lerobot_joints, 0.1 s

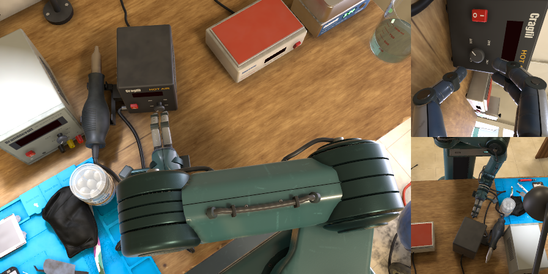R joints 48 -113 77 112 89 -76 5, 451 18 69, 88 -42 -24, 25 -4 97, 29, tips 0 -22 122, 10 21 123, -10 21 123. Torso joints 695. Camera 176 105 808, 26 -18 -95, -55 -83 1
{"j1.pos": 47.6, "j2.pos": -113.3, "j3.pos": 76.9, "j4.pos": 111.9, "j5.pos": 88.8, "j6.pos": -76.1, "j7.pos": 5.0, "grip.pos": 27, "thumb_x.pos": 0.0, "thumb_y.pos": -22.2, "thumb_z.pos": 121.9, "index_x.pos": 9.7, "index_y.pos": 21.3, "index_z.pos": 122.9, "middle_x.pos": -9.7, "middle_y.pos": 21.3, "middle_z.pos": 122.9, "t1.pos": 694.6}

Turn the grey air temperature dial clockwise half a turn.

{"j1.pos": 47.5, "j2.pos": -112.9, "j3.pos": 77.0, "j4.pos": 111.5, "j5.pos": 88.6, "j6.pos": -76.1, "j7.pos": 4.8, "grip.pos": 28, "thumb_x.pos": 0.0, "thumb_y.pos": -22.2, "thumb_z.pos": 122.0, "index_x.pos": 9.7, "index_y.pos": 21.4, "index_z.pos": 122.8, "middle_x.pos": -9.7, "middle_y.pos": 21.4, "middle_z.pos": 122.8, "t1.pos": 694.5}
